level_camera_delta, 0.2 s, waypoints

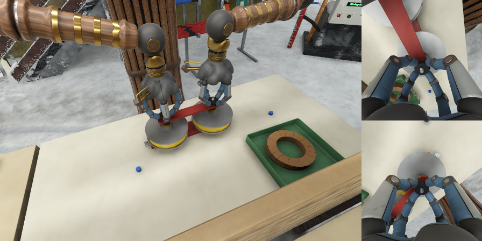R -92 480 494, 0 100 1, -27 0 96, 34, tips 0 -27 177, 27 -1 178, 1 26 178, -26 1 178. L 105 481 568, 0 100 0, -68 0 74, 34, tips 0 27 178, 27 0 178, 0 -26 178, -27 0 178. Base. Camera 627, -4 73 69, 100 6 0

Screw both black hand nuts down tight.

R500500501500547501485t500509496i483501492m500484493r516500493 L500500501500547500485t500489494i485500492m500517492r515500493 B500500500
